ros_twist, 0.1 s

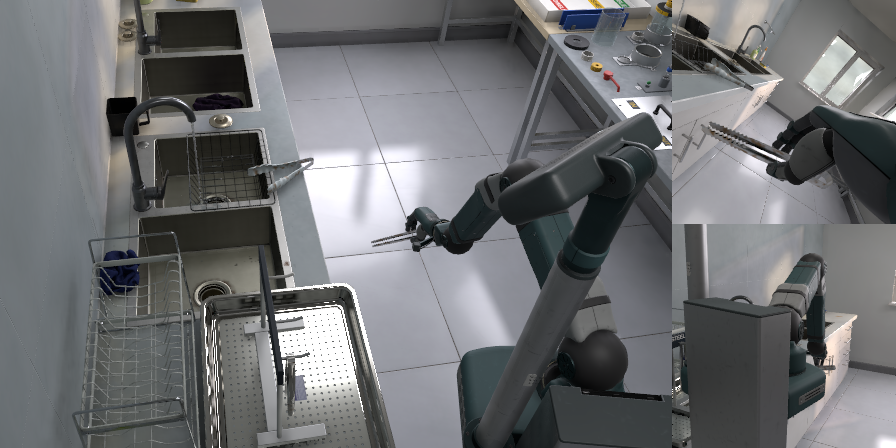R 658 253 105, 29 22 -93, 92 21 33, 19, tips 15 27 125, 24 60 126, 7 62 126. Base. Camera -599 477 1376, 71 -1 -71, 6 -100 7

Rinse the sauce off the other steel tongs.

twist: {linear: {x: 0.000, y: 0.000, z: 0.000}, angular: {x: 0.00, y: 0.00, z: 0.00}}
gripper: {position: 0.004}
thumb: {thumb_x: 0.000, thumb_y: 0.000, thumb_z: 0.000}
index: {index_x: 0.000, index_y: 0.000, index_z: 0.000}
middle: {middle_x: 0.000, middle_y: 0.000, middle_z: 0.000}
cmd_vel: {linear: {x: 0.000, y: 0.000}, angular: {z: 0.00}}
